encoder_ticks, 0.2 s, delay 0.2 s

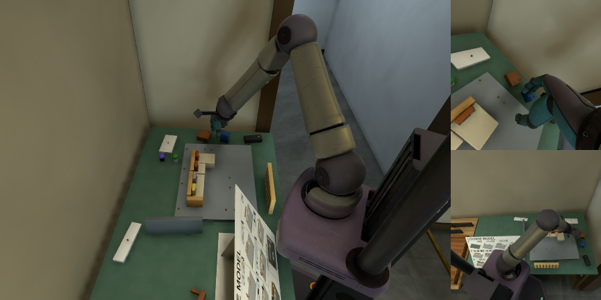R joints 38 49 16 101 79 -24 -66, 539 -268 119, -1 1 -100, 63 -78 -1, 50, tips 15 14 125, 24 79 125, 6 79 126, -10 40 66, -22 39 60. Torso joints 795. Base. Camera 112 560 889, 31 -67 -68, -89 -45 4
2484,2602,2235,3198,2951,1770,1296,50,15,14,125,24,79,125,6,79,126,-10,40,66,-22,39,60,795,0,0,2048

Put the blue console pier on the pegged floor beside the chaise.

2488,2661,2230,3076,3144,1652,1257,50,15,14,125,24,79,126,6,79,126,-10,40,66,-21,39,60,795,0,0,2048
